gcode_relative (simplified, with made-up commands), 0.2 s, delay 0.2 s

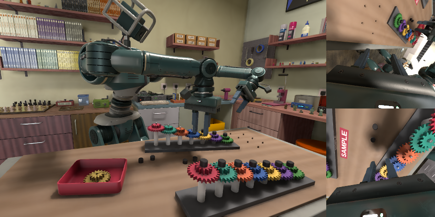R 525 -151 94, 0 1 -100, -100 8 0, 29. L 585 181 136, -33 -59 -74, -38 -64 67, 60. Base. Camera 698 -660 278, -53 82 -20, 84 55 2

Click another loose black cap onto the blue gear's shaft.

T1 G91 G1 X2.0 Y-14.2 Z-15.6
